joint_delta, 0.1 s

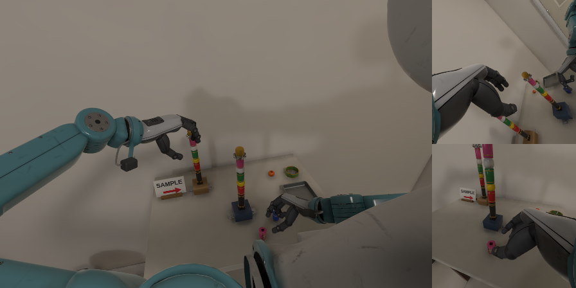R joints 54 28 -87 111 6 -51 109, 427 54 69, -3 63 -78, 100 5 0, 24, tips 15 19 125, 15 74 125, 6 43 74. L joints 122 83 -112 112 135 -35 -50, 494 274 331, 30 -36 -88, -50 73 -47, 45, tips 15 -17 124, 24 -77 125, 6 -77 125. Torso joints 280. Base. Camera 23 213 635, 84 -3 -55, -9 -99 -9

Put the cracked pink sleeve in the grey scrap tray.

R500500500500500500500501t500500500i500500500m500500500 L446583506493627535350501t500500500m500500500
